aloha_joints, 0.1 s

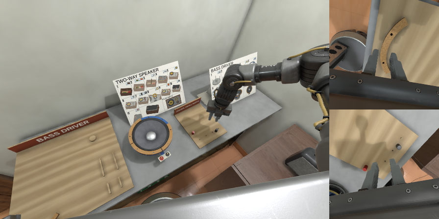R joints 90 41 -122 96 -58 -3 -13, 504 -343 132, 0 0 -100, -40 -92 0, 26. L joints 59 91 -128 122 -24 -29 -149, 145 511 58, 0 0 -100, 94 34 0, 26. Torso joints 874. Base. Camera 124 -11 762, 61 -9 -79, -15 -99 0
[1.031, 1.594, -2.234, 2.126, -0.424, -0.505, -2.594, 0.24, 1.570, 0.721, -2.133, 1.672, -1.009, -0.052, -0.225, 0.24, 0.874, 0.000, 0.000, 0.000]

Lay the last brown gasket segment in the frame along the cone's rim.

[1.023, 1.588, -2.241, 2.122, -0.406, -0.509, -2.597, 0.24, 1.570, 0.723, -2.134, 1.675, -1.009, -0.053, -0.224, 0.24, 0.874, 0.000, 0.000, 0.000]
